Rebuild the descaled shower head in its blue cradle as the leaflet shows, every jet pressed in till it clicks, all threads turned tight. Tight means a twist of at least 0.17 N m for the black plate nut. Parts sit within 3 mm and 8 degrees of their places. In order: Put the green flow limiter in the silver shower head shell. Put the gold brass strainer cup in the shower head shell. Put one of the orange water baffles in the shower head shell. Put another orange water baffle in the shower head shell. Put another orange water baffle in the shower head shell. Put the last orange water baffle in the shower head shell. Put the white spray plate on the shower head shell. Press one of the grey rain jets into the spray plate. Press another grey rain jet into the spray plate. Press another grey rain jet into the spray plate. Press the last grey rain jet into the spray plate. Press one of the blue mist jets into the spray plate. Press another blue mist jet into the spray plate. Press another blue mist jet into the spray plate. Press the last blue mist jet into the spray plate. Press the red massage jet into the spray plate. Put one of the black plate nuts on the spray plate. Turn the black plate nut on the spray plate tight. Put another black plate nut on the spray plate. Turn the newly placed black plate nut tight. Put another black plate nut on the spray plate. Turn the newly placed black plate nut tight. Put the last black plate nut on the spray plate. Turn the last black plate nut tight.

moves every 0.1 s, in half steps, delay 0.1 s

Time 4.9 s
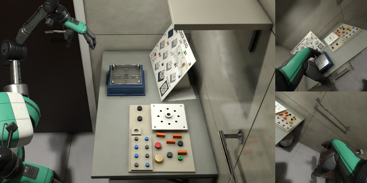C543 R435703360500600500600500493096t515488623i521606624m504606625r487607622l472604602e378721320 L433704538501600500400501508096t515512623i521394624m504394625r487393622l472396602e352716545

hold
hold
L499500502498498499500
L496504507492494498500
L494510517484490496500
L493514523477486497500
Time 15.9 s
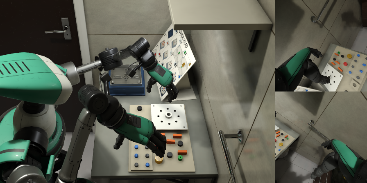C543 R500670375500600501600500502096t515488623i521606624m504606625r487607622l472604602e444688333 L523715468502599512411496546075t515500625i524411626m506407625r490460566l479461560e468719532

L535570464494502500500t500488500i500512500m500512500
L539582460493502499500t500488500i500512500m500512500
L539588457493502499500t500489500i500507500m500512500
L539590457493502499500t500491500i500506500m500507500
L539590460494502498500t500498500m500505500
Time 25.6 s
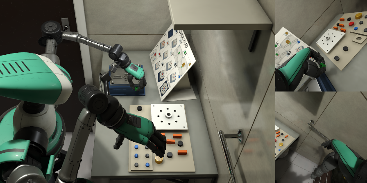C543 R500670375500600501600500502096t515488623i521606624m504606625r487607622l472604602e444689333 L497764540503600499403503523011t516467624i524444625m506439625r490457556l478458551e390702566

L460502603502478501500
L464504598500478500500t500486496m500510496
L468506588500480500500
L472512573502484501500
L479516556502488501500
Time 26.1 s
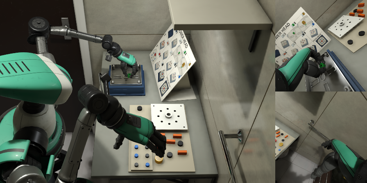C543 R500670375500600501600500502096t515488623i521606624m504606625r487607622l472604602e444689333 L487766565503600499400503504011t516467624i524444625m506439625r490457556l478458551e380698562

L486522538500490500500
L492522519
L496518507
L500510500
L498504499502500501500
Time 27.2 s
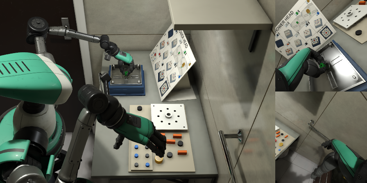C543 R500670375500600501600500502096t515488623i521606624m504606625r487607622l472604602e444689333 L484771572502600500400502498011t516467624i524444625m506439625r490457556l478458551e380698562

hold
hold
hold
hold
L498500493
L498502487
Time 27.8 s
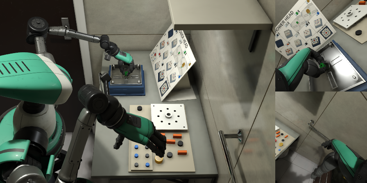C543 R500670375500600501600500502096t515488623i521606624m504606625r487607622l472604602e444689333 L484771572502600500400502498011t516468625i524444625m507440625r490457556l478458551e380698562

L498506490
L500508497
L501508498
L500508500
L498508499
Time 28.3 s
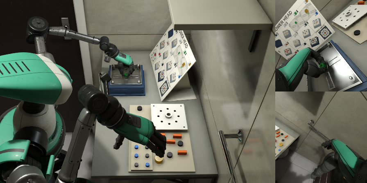C543 R500670375500600501600500502096t515488623i521606624m504606625r487607622l472604602e444689333 L484773570502600500400502498011t516468625i524444625m507440625r490457556l478458551e381697562

L498508499
L500506500
L500506500i499502499
hold
hold
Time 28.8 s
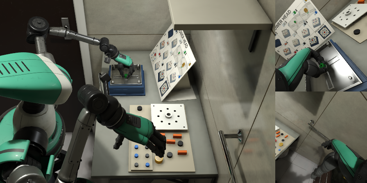C543 R500670375500600501600500502096t515488623i521606624m504606625r487607622l472604602e444689333 L484774570503600500400503498011t515468625i524445625m507440625r490457556l478458551e381698562

L500498500
L500492500
L499492502
hold
L497498500
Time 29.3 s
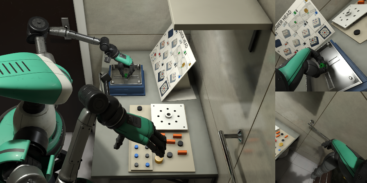C543 R500670375500600501600500501096t515488623i521606624m504606625r487607622l472604602e444689333 L484773571502600500400502498011t515468625i524444625m507440625r490457556l478458551e380697562

L497502500
L500504500
L500506500
L500506500
L500506500
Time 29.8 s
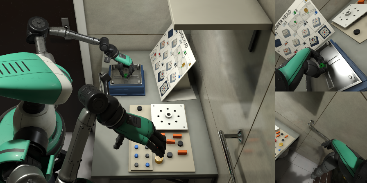C543 R500670375500600501600500501096t515488623i521606624m504606625r487607622l472604602e444689333 L484774571502600500400502498011t515468625i524444625m507440625r490457556l478458551e380697562

hold
hold
Lt502486496
hold
hold
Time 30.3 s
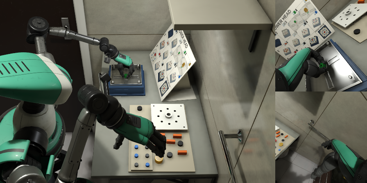C543 R500670375500600501600500502096t515488623i521606624m504606625r487607622l472604602e444689333 L484774571502600500400502498011t515468624i524444625m507440625r490457556l478458551e381698562

L498498499
L498492499
L498492499
hold
L498498499
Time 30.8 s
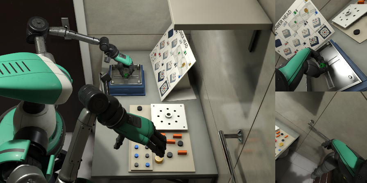C543 R500670375500600501600500501096t515488623i521606624m504606625r487607622l472604602e444689333 L484773571502600500400502498011t516468625i524444625m507440625r490457556l478458551e380697562

L498502499
L500504500
L500506500
L500506500
L500506500
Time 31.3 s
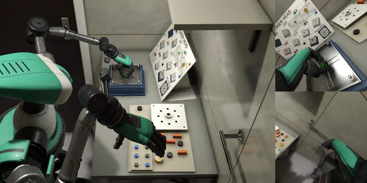C543 R500670375500600501600500502096t515488623i521606624m504606625r487607622l472604602e444689333 L484774570502600500400502498011t516468625i524444625m507440625r490457556l478458551e380697562

hold
hold
hold
L499498502
L499494502
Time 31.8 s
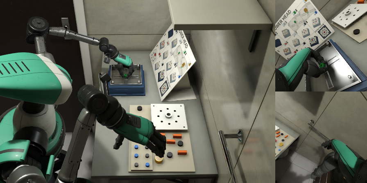C543 R500670375500600501600500502096t515488623i521606624m504606625r487607622l472604602e444689333 L484774570502600500400502498011t516468625i524444625m507440625r490457556l478458551e380697562

L502494501
L503494500
L503498500t499486496
L500502500
L500504500
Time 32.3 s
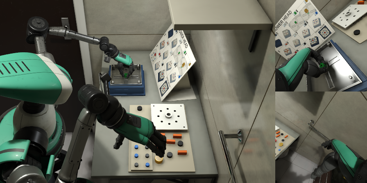C543 R500670375500600501600500501096t515488623i521606624m504606625r487607622l472604602e444689333 L484773571502600500400502498011t516468625i524444625m507440625r490457556l478458551e380697562

L499506502
L500506500
L500506500
hold
hold
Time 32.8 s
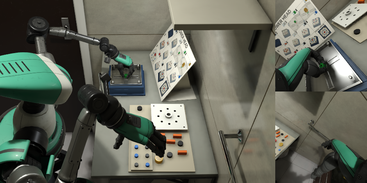C543 R500670375500600501600500502096t515488623i521606624m504606625r487607622l472604602e444689333 L484774571503600500400503498011t516468625i524444625m507440625r490457556l478458551e381698562

hold
L500498500
L498492499
L498492499
hold
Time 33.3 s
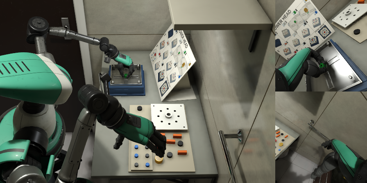C543 R500670375500600501600500501096t515488623i521606624m504606625r487607622l472604602e444689333 L484773571502600500400502498011t516468625i524444625m507440625r490457556l478458551e380697562

hold
L500500500
L500504500
L500506500
L500506500t501485495i500502500
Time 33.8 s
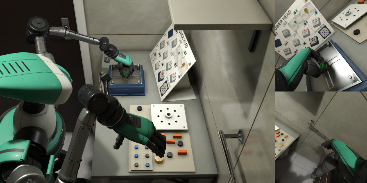C543 R500670375500600501600500501096t515488623i521606624m504606625r487607622l472604602e444689333 L484774571502600500400502498011t516468625i524444625m507440625r490457556l478458551e380697562

L500506500
hold
hold
hold
L498498499
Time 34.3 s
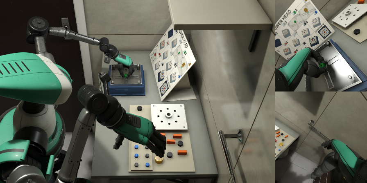C543 R500670375500600501600500502096t515488623i521606624m504606625r487607622l472604602e444689333 L484774571502600500400502498011t516467624i524444625m507440625r490457556l478458551e381698562

L498492499
L500492500
L503494500
hold
L500502500
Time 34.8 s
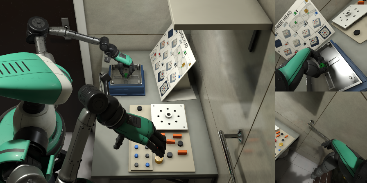C543 R500670375500600501600500501096t515488623i521606624m504606625r487607622l472604602e444689333 L484773570502600500400502498011t516467624i524444625m507440625r490457556l478458551e380697562

L500506500
L500508500
L500506500
L500506500
hold
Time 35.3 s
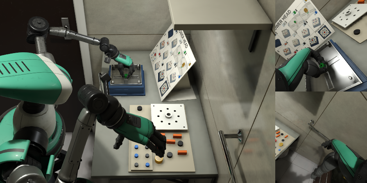C543 R500670375500600501600500502096t515488623i521606624m504606625r487607622l472604602e444689333 L484774570503600500400503498011t516467624i524444625m507440625r490457556l478458551e381698562

hold
L500498500
L498492499
L497492500
L497494503
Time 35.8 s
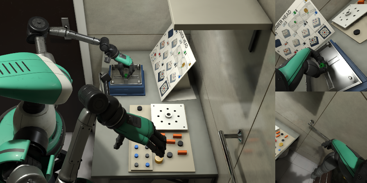C543 R500670375500600501600500501096t515488623i521606624m504606625r487607622l472604602e444689333 L484773570502600500400502498011t516467624i524444625m507440625r490457556l478458551e380697562

hold
L499502502
L500506500
L500506500
L500506500
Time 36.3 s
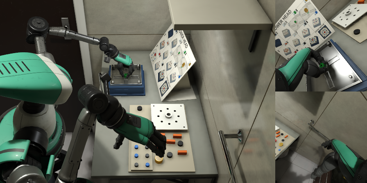C543 R500670375500600501600500501096t515488623i521606624m504606625r487607622l472604602e444689333 L484774571502600500400502498011t516467624i524444625m507440625r490457556l478458551e380698562

L498506499
hold
hold
L500498500
L500492500
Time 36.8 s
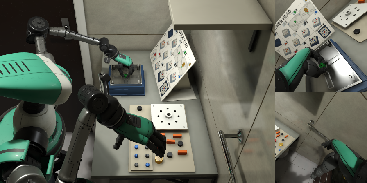C543 R500670375500600501600500502096t515488623i521606624m504606625r487607622l472604602e444689333 L484774571502600500400502498010t516467624i524444625m507439625r490457556l478458551e380698562

L498492499
L500494497
hold
L501502498
L500506500t499487496
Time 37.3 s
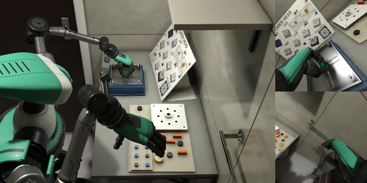C543 R500670375500600501600500501096t515488623i521606624m504606625r487607622l472604602e444689333 L484773570502600500400502498011t516467624i524444626m507439625r490457556l478458551e380697562

L500508500
L500506500
L500504500
hold
L500504500
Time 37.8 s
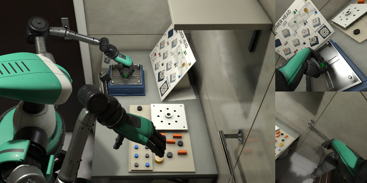C543 R500670375500600501600500502096t515488623i521606624m504606625r487607622l472604602e444689333 L484774570502600500400503498011t516467624i524444625m507439625r490457556l478458551e381697562

hold
hold
L498498499
L498492499
L499492502
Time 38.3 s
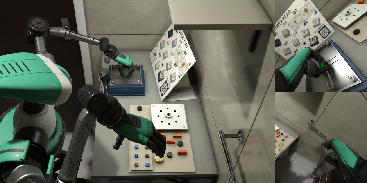C543 R500670375500600501600500501096t515488623i521606624m504606625r487607622l472604602e444689333 L484773570502600500400502498011t516467624i524444625m507439625r490457556l478458551e380697562

hold
L497498500
L498502499
L500504500
L500506500
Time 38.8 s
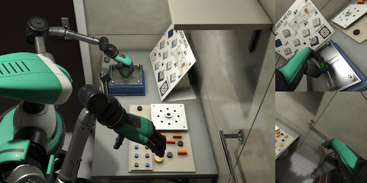C543 R500670375500600501600500501096t515488623i521606624m504606625r487607622l472604602e444689333 L484773571502600500400502498011t516467624i524444625m507439625r490457556l478458551e380697562

L500506500
L500506500
hold
Lt501487496
hold
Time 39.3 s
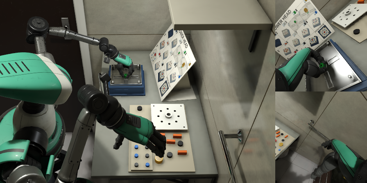C543 R500670375500600501600500502096t515488623i521606624m504606625r487607622l472604602e444689333 L484774571503600500400503498011t516467624i524444625m507439625r490457556l478458551e380697562

hold
L498498499
L498492499
L502492501
L504496501
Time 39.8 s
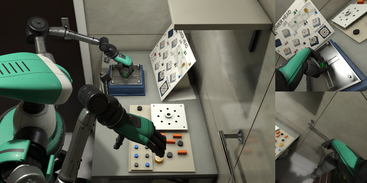C543 R500670375500600501600500501096t515488623i521606624m504606625r487607622l472604602e444689333 L484773571502600500400502498011t516467624i524444625m507440625r490457556l478458551e380697562

hold
hold
L500504500
L500506500
L500508500
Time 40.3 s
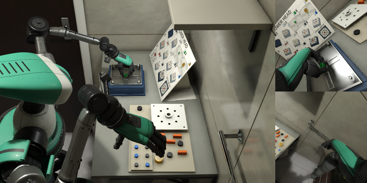C543 R500670375500600501600500501096t515488623i521606624m504606625r487607622l472604602e444689333 L484774570502600500400502498011t516467624i524444625m507440625r490457556l478458551e381698562

L499506502
hold
hold
L500498500
L500494500
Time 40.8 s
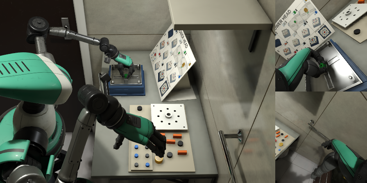C543 R500670375500600501600500502096t515488623i521606624m504606625r487607622l472604602e444689333 L484774571502600500400502498011t516467624i524444625m507440625r490457556l478458551e381698562

L497496500506500500500
L497496500511500499500
hold
hold
hold
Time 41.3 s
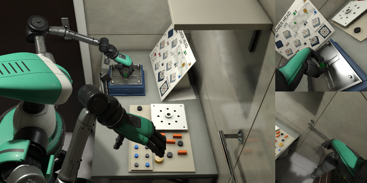C543 R500670375500600501600500501096t515488623i521606624m504606625r487607622l472604602e444689333 L484773571503600505400503498011t516467624i524444625m507440625r490457556l478458551e381696561

hold
L500500500
L501500498
L501502498
L500504500
L500506500
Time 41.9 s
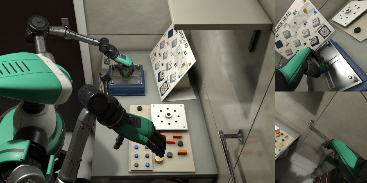C543 R500670375500600501600500502096t515488623i521606624m504606625r487607622l472604602e444689333 L484774571503600505400503498011t516467624i524444625m507440625r490457556l478458551e381696561

L500506500
hold
hold
L500498500
L500494500
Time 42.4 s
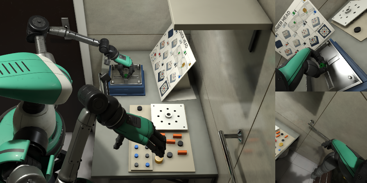C543 R500670375500600501600500502096t515488623i521606624m504606625r487607622l472604602e444689333 L484774571503600505400503498011t516467624i524444625m507440625r490457556l478458551e381696562

L499492502502500494500
L497494500503500487500
L497498497502500488500
L498502499
L500504500
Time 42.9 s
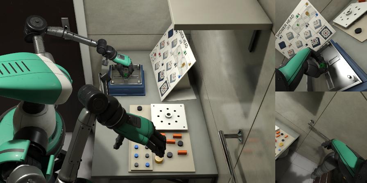C543 R500670375500600501600500501096t515488623i521606624m504606625r487607622l472604602e444689333 L484773571509599506400509498011t516467624i524444625m507440625r490457556l478458551e379695560

L500506500
L500506500t499487496
hold
L500504500
hold
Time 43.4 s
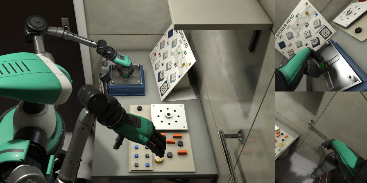C543 R500670375500600501600500502096t515488623i521606624m504606625r487607622l472604602e444689333 L484774571510599506400510498011t516468624i524444625m507440625r490457556l478458551e379695561

L500504500
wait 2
L500498500
L500494500499500502500
L502494501498500509500
L502496501498500514500
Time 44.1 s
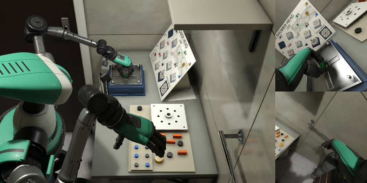C543 R500670375500600501600500501096t515488623i521606624m504606625r487607622l472604602e444689333 L484774571508599506400508498011t516468624i524444625m507440625r490457556l478458551e379695561

hold
L500502500
L500502500
L500504500
L500506500
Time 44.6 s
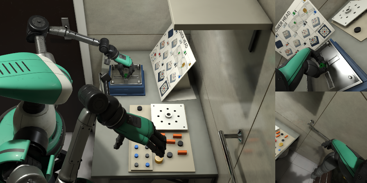C543 R500670375500600501600500501096t515488623i521606624m504606625r487607622l472604602e444689333 L484774571503600505400503498011t516468624i524444625m507440625r490457556l478458551e381696561

L500506500
hold
hold
hold
Lt500493499i500501500m499506498
L500502500500502503500t501500500i500499500m500501500
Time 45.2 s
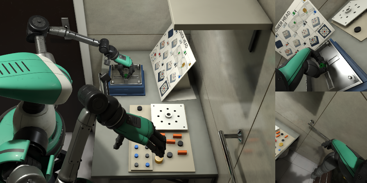C543 R500670375500600501600500502096t515488623i521606624m504606625r487607622l472604602e444689333 L484774571503600505400503498011t516468625i524445625m507440625r490457556l478458551e381696562

Lt500501500m500499500
L500502500500500500500i500498500m500498500
L500500500t500501499i500497500m500498499
L499498502t500502500i500496501m500497500
L500488500500502500500t500507500i501486500m500491500r500502504l500502502
